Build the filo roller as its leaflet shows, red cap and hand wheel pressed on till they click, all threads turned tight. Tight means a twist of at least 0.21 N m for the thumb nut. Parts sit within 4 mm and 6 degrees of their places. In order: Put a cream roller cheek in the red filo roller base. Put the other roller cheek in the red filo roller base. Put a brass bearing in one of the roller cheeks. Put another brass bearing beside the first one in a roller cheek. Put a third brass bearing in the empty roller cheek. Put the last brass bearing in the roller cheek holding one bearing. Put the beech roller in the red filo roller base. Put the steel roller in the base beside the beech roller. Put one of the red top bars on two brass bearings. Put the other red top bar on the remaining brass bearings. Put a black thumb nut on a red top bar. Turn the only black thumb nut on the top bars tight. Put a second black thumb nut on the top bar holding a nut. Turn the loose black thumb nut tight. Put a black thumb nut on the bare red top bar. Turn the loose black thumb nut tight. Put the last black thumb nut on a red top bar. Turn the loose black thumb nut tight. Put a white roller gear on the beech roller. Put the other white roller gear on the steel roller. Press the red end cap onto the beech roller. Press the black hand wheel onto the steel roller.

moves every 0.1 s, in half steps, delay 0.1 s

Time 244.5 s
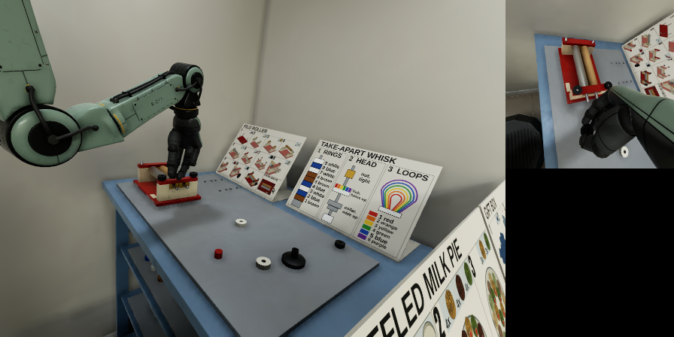C514 R450549425496590456503544590017t520536648i531572650m508573650r487551568e414519355

R432484575516434512500
R439488571514438511500
R464492543508462508500
R488498516505486505500
hold
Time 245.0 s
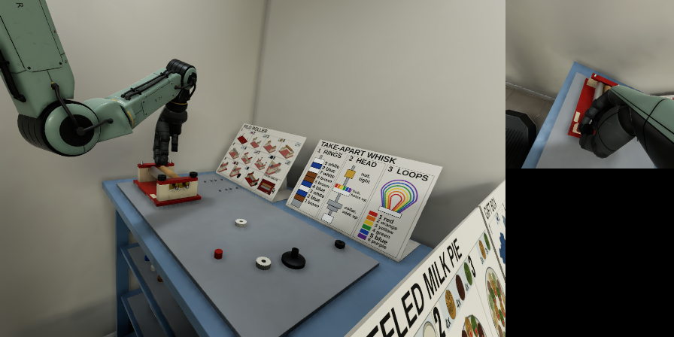C514 R436546441509594467456533584017t520536648i531572650m508573650r487551568e416517366

R500500498
hold
hold
R472500533503472505500
R445502562506444510500
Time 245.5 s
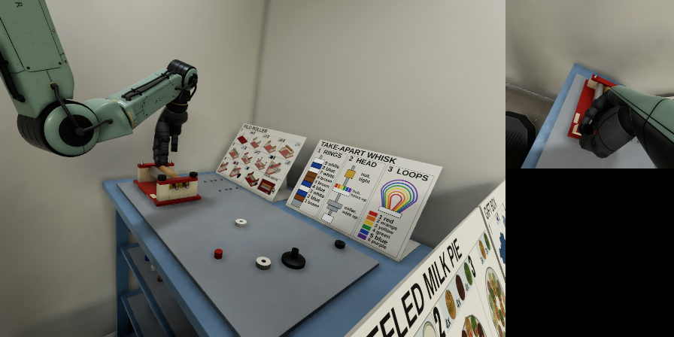C514 R436546442508594468454532583017t520536648i531572650m508573650r487551568e416517365

R437504574508434512500
R437506572509432514500
R439506571509432514500
R442506569511434517500
R444506568510434519500
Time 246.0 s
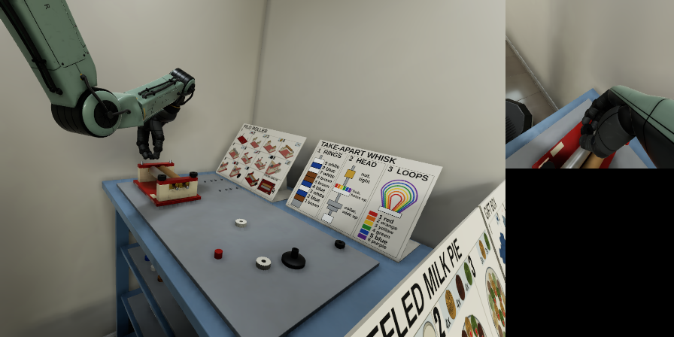C514 R419548462513598482410519540017t520536648i531572650m508573650r487551568e417510383

R447506564512436519500
R450508561515442518500
R453510557515448518500
R464518543511462515500
R481528522508480508500
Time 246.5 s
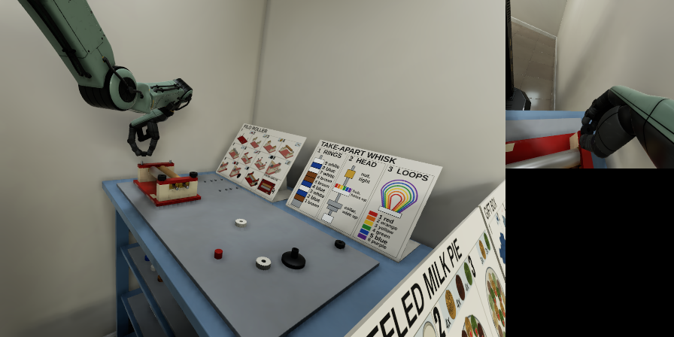C514 R405551479502600497401502487017t519536648i531572650m508573650r487551568e417497404

R494526507505492503500
R500512500
hold
hold
Ri498491497m500491496r500501499
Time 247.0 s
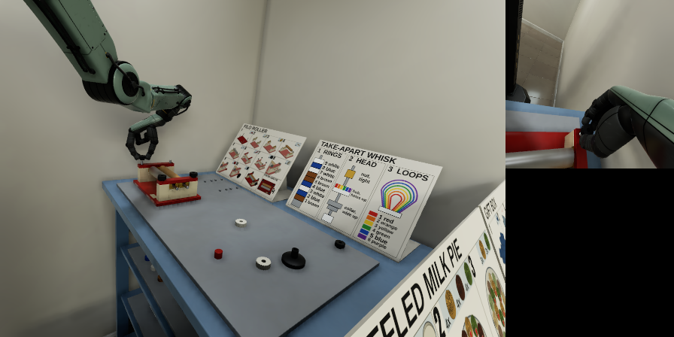C514 R403555481500600500402500481017t520536648i531572650m508573650r487551568e416493408

R500506498502500500500
R500512498503500503500
R500516498
R500514498
R500508500
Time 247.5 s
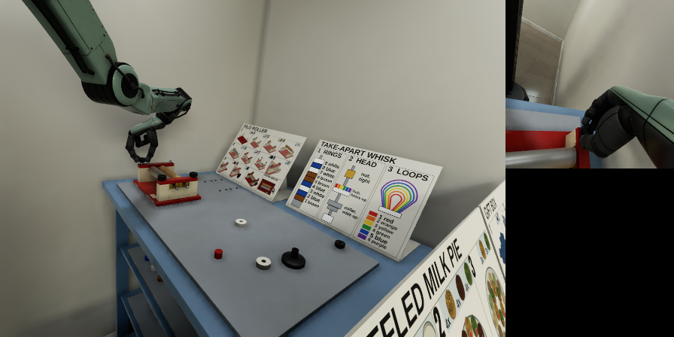C514 R403558481499600502402499481017t519536649i531572650m509573650r487552567e417494407

hold
R502502500
hold
Rt501511497i498493498m499493497
Rt500504499i499498499m500498499
Rt500499500i500501500m500501500
hold
Rt500499500i500501500
R500502500t500499500m500501500
Rt500497500i500503500m500503500
Rt500493500i500508500m500509500r500499504
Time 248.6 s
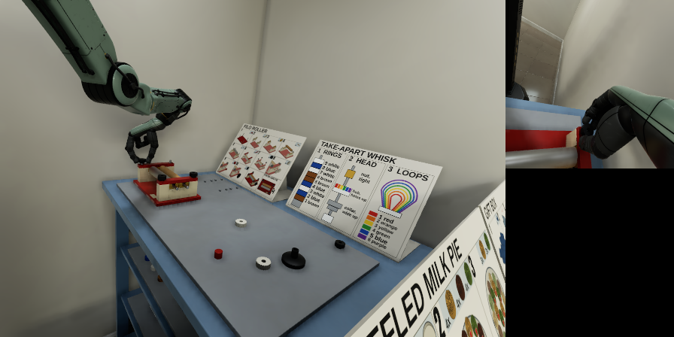C514 R403558481499600502402499481022t519534649i531575650m508575650r487552567e417494407

Rt500491500i500513500m500514499r500498506
Rt500490500i500512500m500512500r500499506
Rt500490500i499511500m500510500r500499507
Rt500494500r500499506
Rr500498505
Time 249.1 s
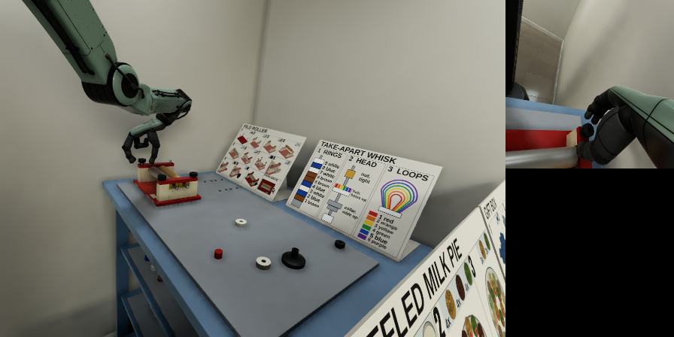C514 R403559481499600502402499481051t519521649i531591650m508591650r487550576e417494407

Ri500501500r500499503
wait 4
R498500500
R489500502
R481500504
R478500505
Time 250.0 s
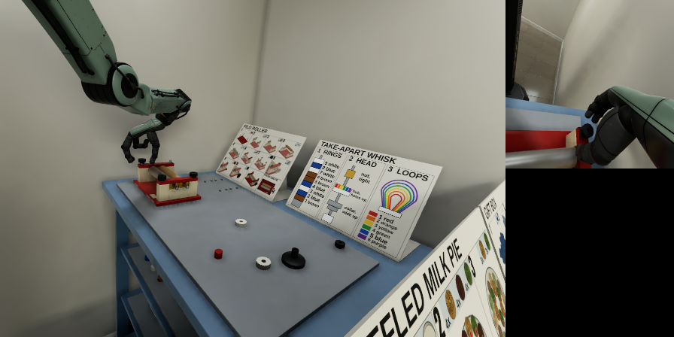C514 R403559481499600502402499481055t519519649i530593650m508593650r487548580e416494407

R482500500
R482502478
R481502457
R468504460t502505500
R456502478t504510500
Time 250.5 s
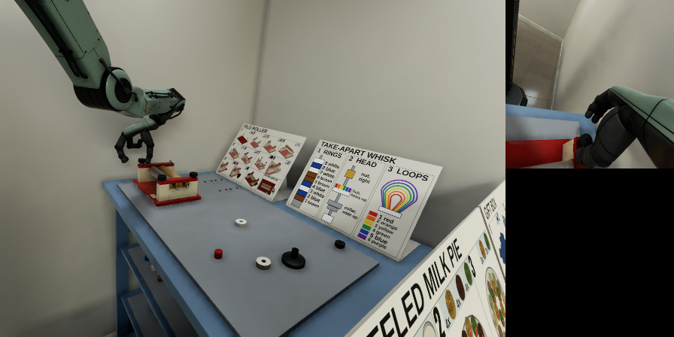C514 R398559478499600502402499481062t517512649i530593650m508593650r487548580e413498402

R454502504t501514500
R463502527t497514499
R485500540t494508499
R511498541t495502499
R533498528t498496500
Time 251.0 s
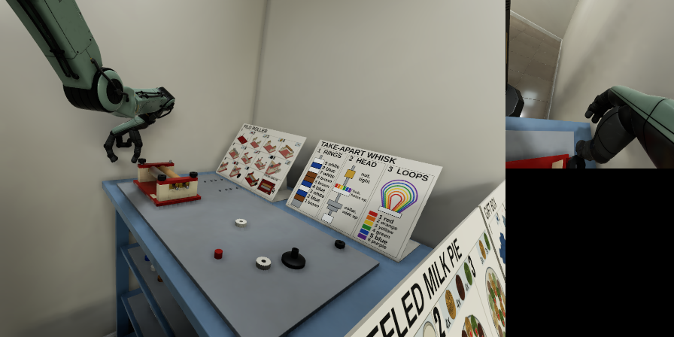C514 R389559479499600501402499482049t521525648i530593650m508593650r487548580e410498404

R543496509t500494501
R539498488t501490501
R533502472t504490501
R515504460t507492501
R493502458t510497501
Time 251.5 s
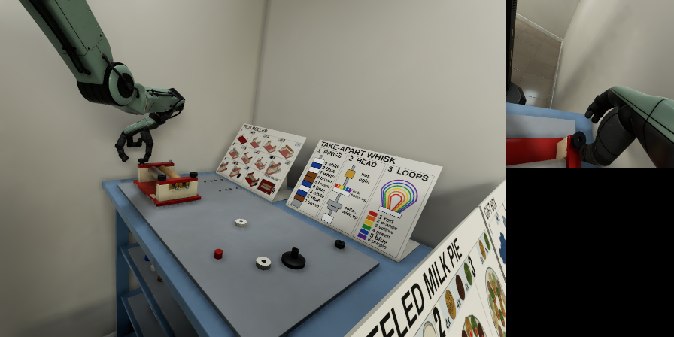C514 R397559481499600502402499481055t513518648i530593650m508593650r487548580e414495406

R471502465t508502501
R455502482t506506500
R454502504t502509500
R466502525t498510500
R488500538t495509500
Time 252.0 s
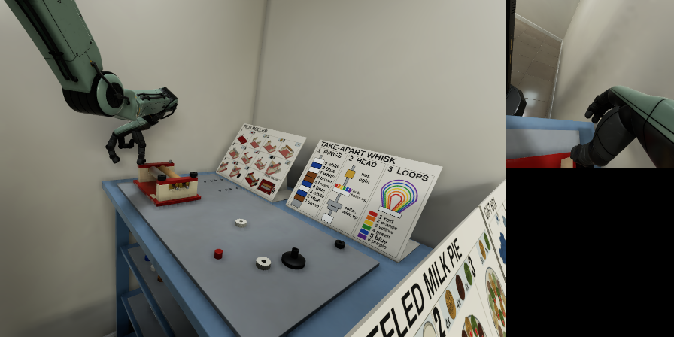C514 R391559475499600502402499482060t527514649i530593650m508593650r487548580e411500400

R509498541t492504499
R530498529t491499499
R544500514t492494500
R545502491t495489501
R535502473t499486502
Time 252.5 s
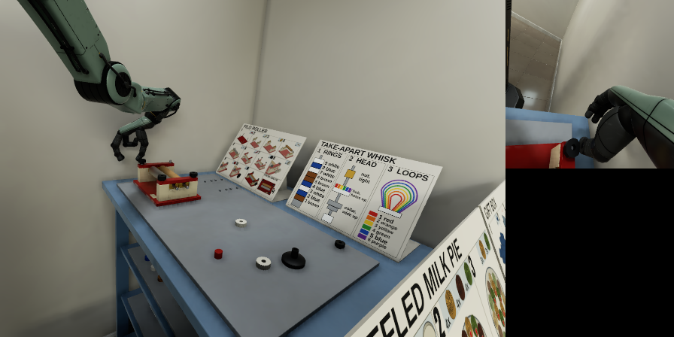C514 R395559483499600502402499481044t516529647i530593650m508593650r487548580e413494408

R515502460t504488501
R493502458t509494501
R471502465t510499501
R455504482t509505501
R454504504t505510500
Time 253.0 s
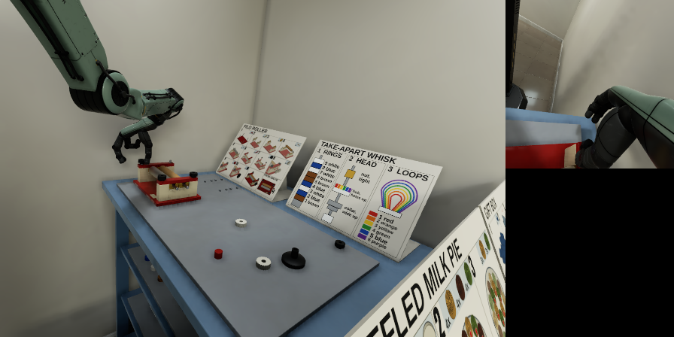C514 R396559476499600502402499481066t518508649i530593650m508593650r487548580e413500401

R464500525t500514500
R484498537t495512499
R507498541t492508499
R530498531t490502500
R544500514t492496500
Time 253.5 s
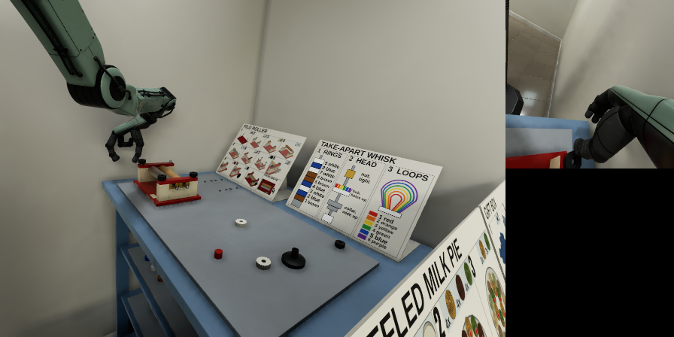C514 R389559481499600501402499482047t525527648i530593650m508593650r487548580e410496406

R545502491t494491501
R537502473t499488501
R515502460t504487502
R493502456t509491502
R471504463t512498501
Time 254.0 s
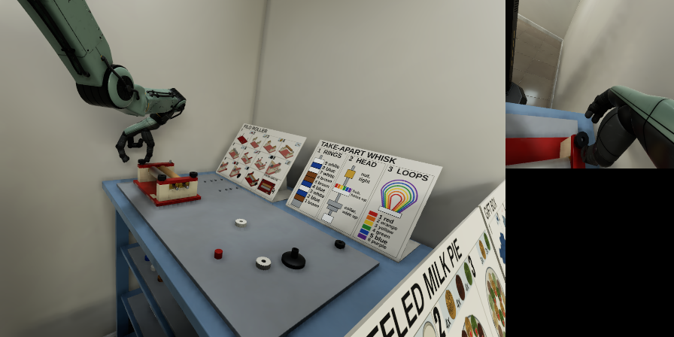C514 R398559480499600502402499481057t509517648i530593650m508593650r487548580e414497404

R455504480t511505501
R454502504t507511500
R464500525t501515500
R484500537t495513499
R505500542t489511500
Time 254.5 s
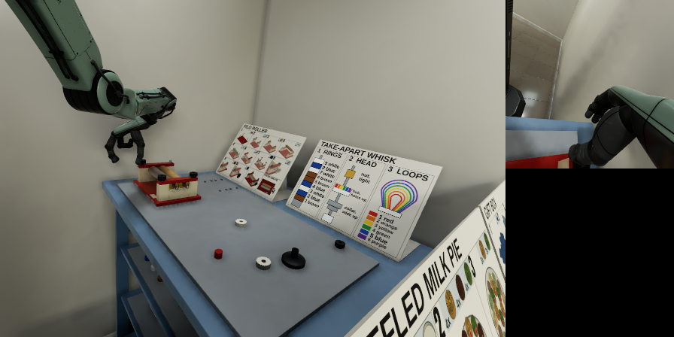C514 R390559477499600501402499482060t533514649i530593650m508593650r487548580e410499402

R530500531t491502500
R544500514t492497500
R543500491t494492501
R537500473t498487501
R517502459t503487502
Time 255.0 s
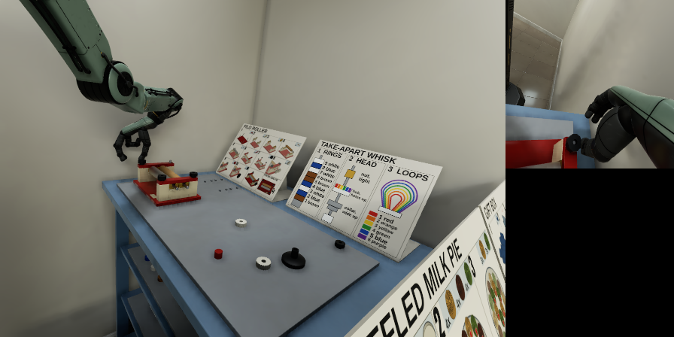C514 R395559483499600502402499481043t514530647i530593650m508593650r487548580e413494408

R494504454t510489501
R471504463t513497501
R455504480t513505501
R454502504t508511500
R460502522t502515500
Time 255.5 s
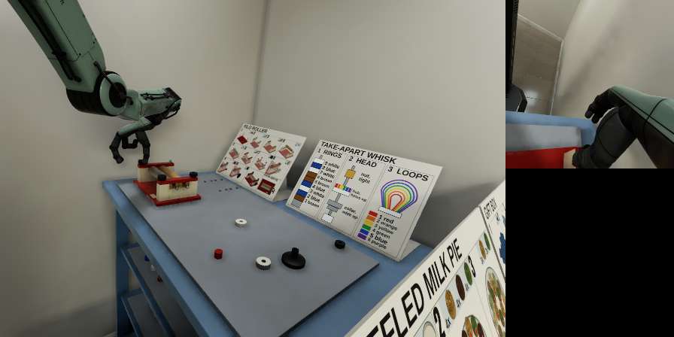C514 R394559475499600502402499482067t523506649i530593650m508593650r487548580e412500400

R475500521t496513500
R492500510t493508500
R502500500t494501500
Rt495498500
Rt496497500
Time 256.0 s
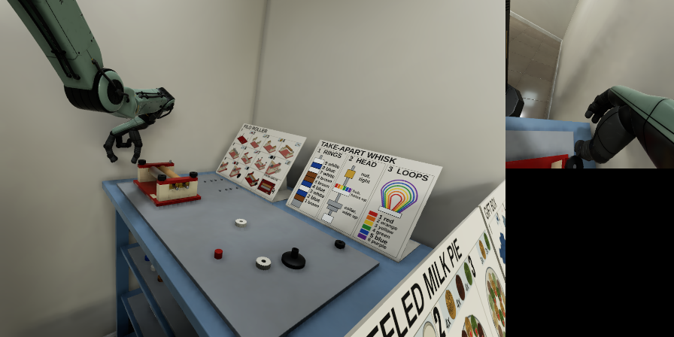C514 R388559478499600501402499481051t523523649i530593650m508593650r487548580e409499403

hold
R496500507t500503500i500497500m500496500
R493498521t500505500i500495500m500495500
R506498530i500495500m500495500
R534498532t500504500i500495500m500495500
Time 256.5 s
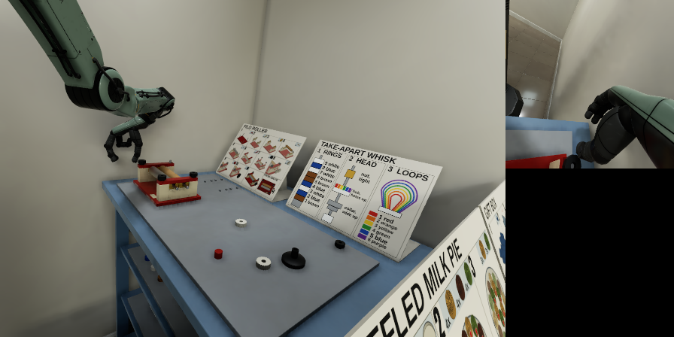C514 R388559480499600502402499481048t520523649i530590650m508590650r487548580e409497404

R553498522t500504500i500495500m500495500
R559500501500500500500i500495500m500495500
R552502485498500498500t500504500i500495500m500495500
R542502476t502503500i500495500m500495500
R525500479498500498500t502499500i500495500m500495500
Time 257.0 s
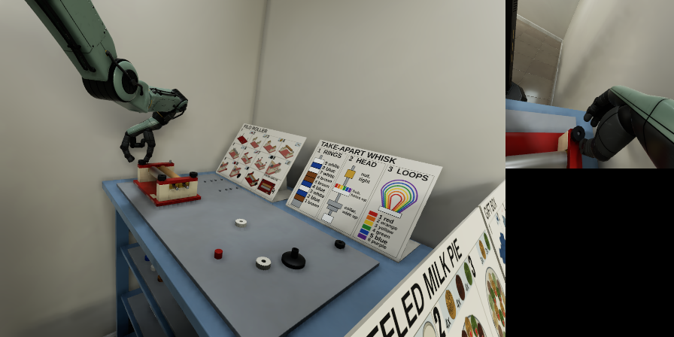C514 R400559483499600501402499481034t517529649i530582650m508582650r487548580e415492409

R510500492i500495500m500495500
Ri500495500m500495500
R500500502498500500500i500495500m500495500
Ri500495500m500495500
R500500498i500500499m500498500
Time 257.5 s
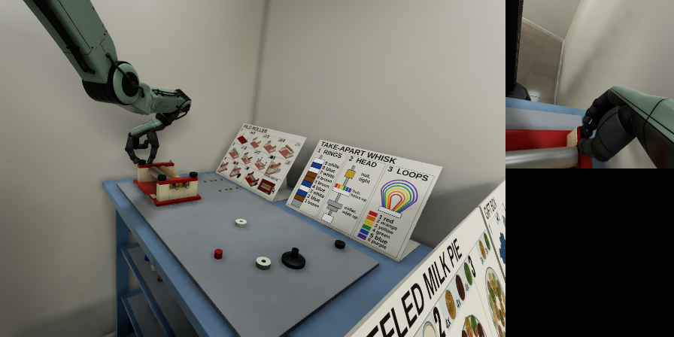C514 R403559481500600500402500481027t519529648i531575650m508574650r487548580e416493408

R502500498500516500500t501504500i500498499m500498499r500500499
R502502500500542500500t501508499i499496499m500497498r500500497
R502500500500558500500t501511498i499495499m499495498r500500496
R502500498500564500500m499495498
R502500500502566500500t501508499i499494499m499493498r500500497
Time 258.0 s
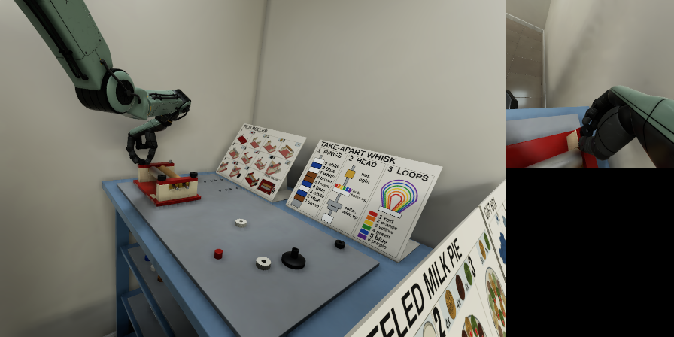C514 R403559481500600499400500507021t519533648i530573650m508573650r487548577e416500400

R502500500502566498500r500500497
R502500500502566498500r500500497
R502500500502566500500t502507498m500492497r500501497
R502500500500566500500t503507498r500501497
R502500500500564500500i499496498r500501497
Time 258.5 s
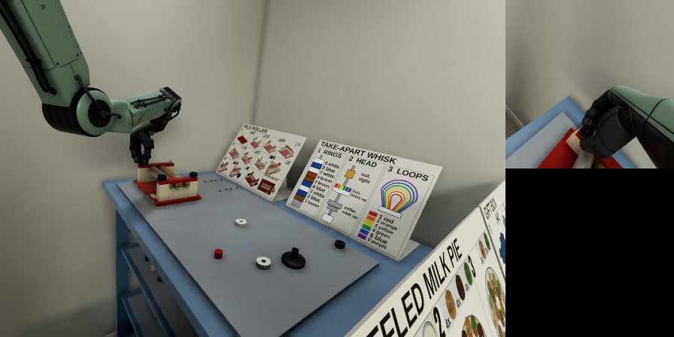C514 R403559481500600500423500564019t518534648i530571650m508573651r487549572e412511382

R504500501502566498500
R504500499502566498500r500501498
R504498499502550498500
R504500501500524498500
R504500501500508500500t504507499i499497499r500501499
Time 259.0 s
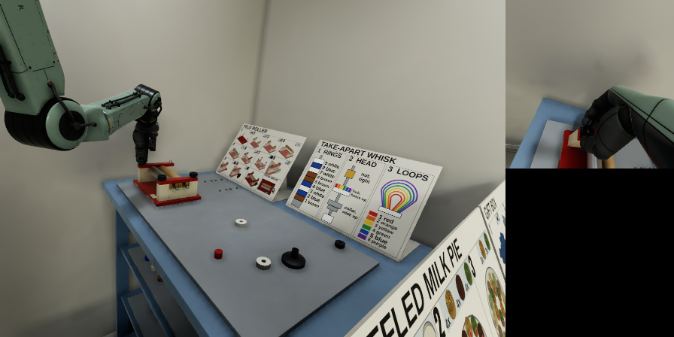C514 R403559481500600500470500595018t518535648i531571649m508574651r487550569e407516369

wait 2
Rt506516496i499493498m499487494r500500501
Rt507528490i498487495m499482491
Rt508532488i497485494m499480490
Rt508533488i496484494m499478490r500500499
Rt508532488m498478490
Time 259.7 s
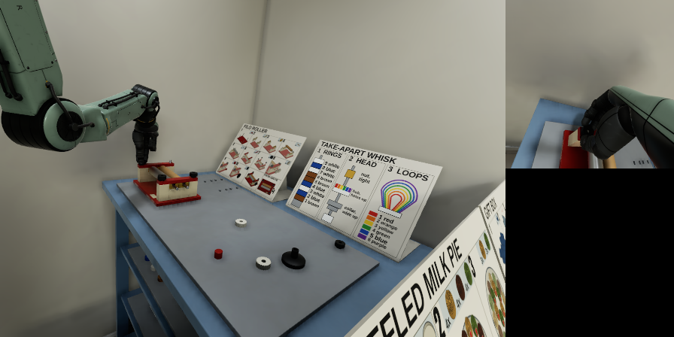C514 R403559481500600500473500596016t518536648i531570649m509573650r487551569e406516369

Rt508531488m497479490
R502500498500512500500t507528490i497486495m497481491
R504500499500532498500t507525492i498488496m498484493r500501500
R504500501500546498500t507522493i498489496m499485493
R504500499500552500500t507520494i497490496
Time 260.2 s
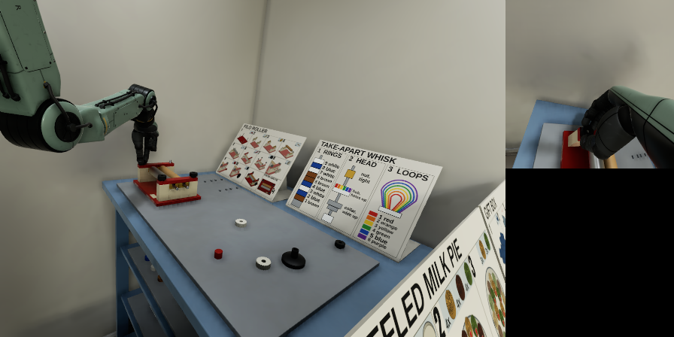C514 R403559481500600500483500599016t518536648i531570650m509573650r487551568e405517367

R504500499500542500500t508518495i497491497
Rt508517496i497492497m499486494
Rt509517496
R504500499
hold
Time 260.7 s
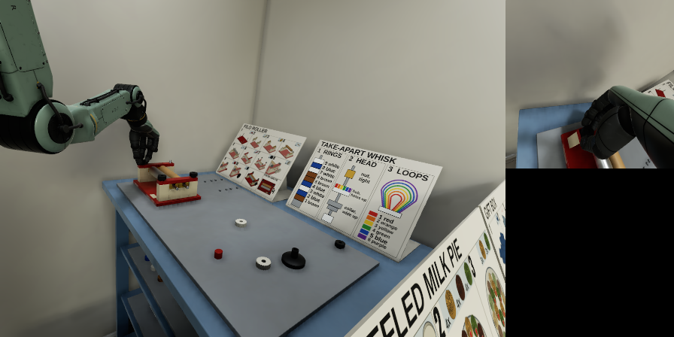C514 R403559481500600500510500600017t517535648i531569650m508573651r487552568e403517366

R504500499500514500500
R504500499500536500500
R504500499498548498500
R505500497498552498500t511518495
R505500497500542500500
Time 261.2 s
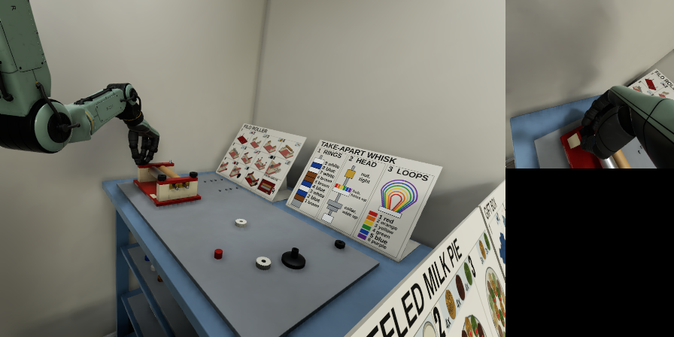C514 R403559481500600500530500595017t516535648i531569649m508573651r487552568e402517366

R507500495500522498500t506516495m499484493
Rt502516495m499483492
Rt502517494
R508500493498502500500t502518494
Rt501509498i499497499m499491497
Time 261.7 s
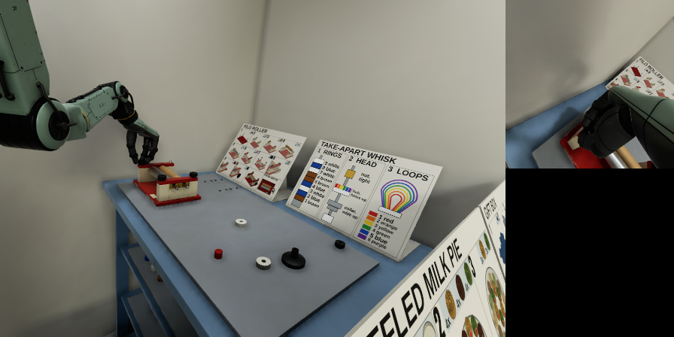C514 R403559482500600501547499588015t523537648i530567649m509573651r487552568e400517367

Rt500500501i500501500m499500500
Rt500499500m500501500
hold
Rt499500499i500499499m500501499
Rt499499500i499499500m500501500
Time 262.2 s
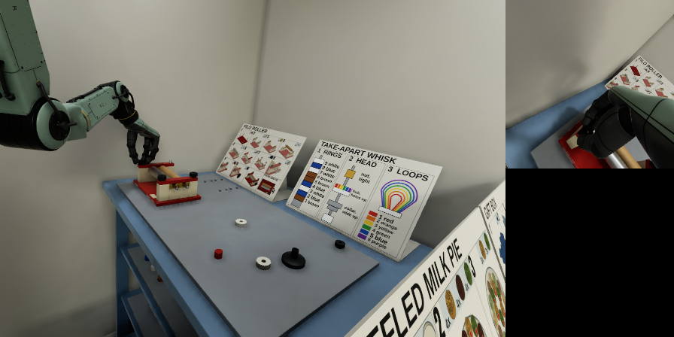C514 R403559481500600501547499588020t524534648i531571650m509575651r487552568e400517368

Rt499496500i499503500m500505500r500500501
Rt497491500i500512500m500509500r500498505
Rt496489500i500518499m500511499r500499506
Rt497493500r500499506
Rt498498500i500505500m500503499r500499506
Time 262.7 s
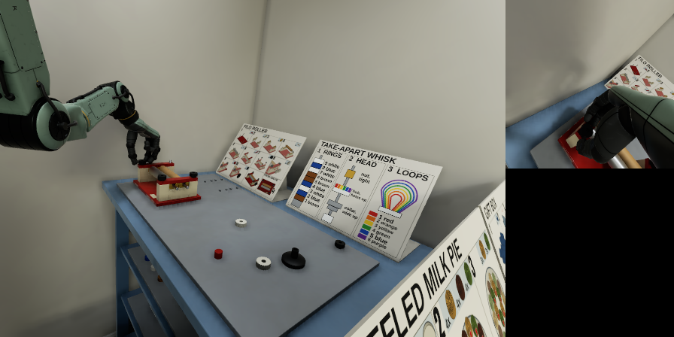C514 R404559481500600500548500588042t521525648i531585649m509585650r487551573e400517367

Rt499502500i500499501r500498505
Rr500498504
hold
hold
hold
R500488500
